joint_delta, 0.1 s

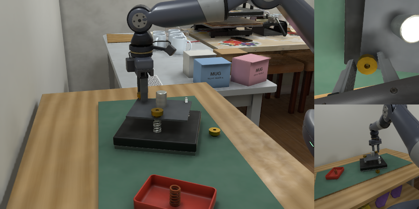R joints -9 59 39 0 82 166, 677 98 109, 0 -1 -100, -40 92 -1, 40. Torso joints 535. Base. Camera 465 999 444, 17 -91 -37, -98 -18 0

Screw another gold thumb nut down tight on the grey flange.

R502501499504501283500 B500500500
